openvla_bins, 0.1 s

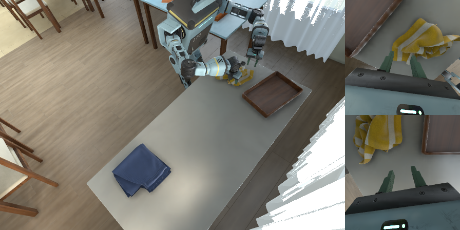R 453 -257 1582, 23 40 89, 72 55 -43, 46. L 616 -395 1647, 3 59 80, -93 -28 25, 45. Base. Camera 1404, -11 -53 -84

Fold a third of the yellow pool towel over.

128 128 128 128 128 128 106 128 128 128 128 128 128 104 128 132 128
